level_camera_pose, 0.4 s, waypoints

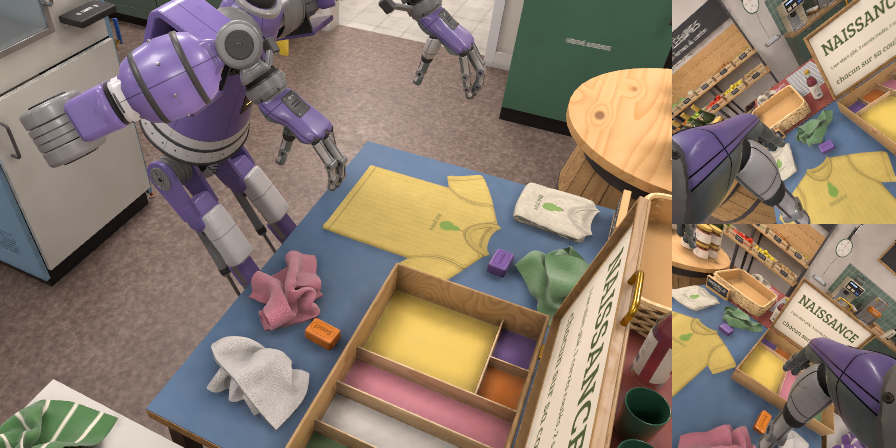R -41 582 797, 0 100 0, 89 0 -45, 92, tips 15 -7 125, 21 99 126, 4 101 125, -12 102 122. L 209 559 1030, 0 100 0, -89 0 45, 92, tips 15 6 125, 21 -99 126, 4 -102 126, -12 -102 122. Base. Camera 1699, 0 66 75, 100 0 0
R490646449500600500589500455092t500500500i500500500m500500500r500500500 L552640507500600500411500545092t500500500i500500500m500500500r500500500 B500500500

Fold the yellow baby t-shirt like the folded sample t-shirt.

R505658454500600500589500455085t500503500i500500499m500495500r500495500 L559653510500600500411500545085t500498500i500500499m500506499r500505500
